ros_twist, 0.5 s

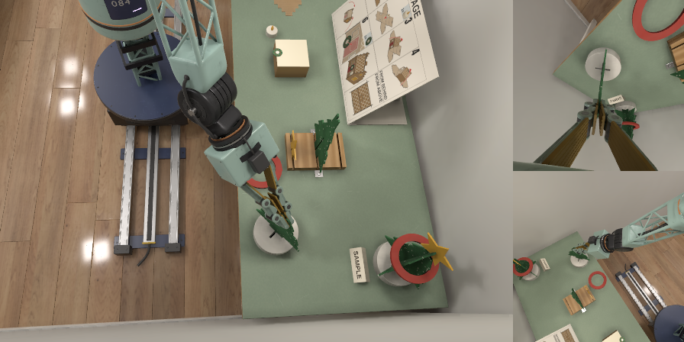R 989 158 172, 67 27 -69, -38 93 0, 3. Base. Camera 1125 -42 1042, -28 20 -94, 38 92 8

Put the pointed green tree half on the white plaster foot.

twist: {linear: {x: 0.001, y: 0.000, z: -0.001}, angular: {x: 0.00, y: 0.00, z: 0.00}}
gripper: {position: 0.032}
cmd_vel: {linear: {x: 0.000, y: 0.000}, angular: {z: 0.000}}
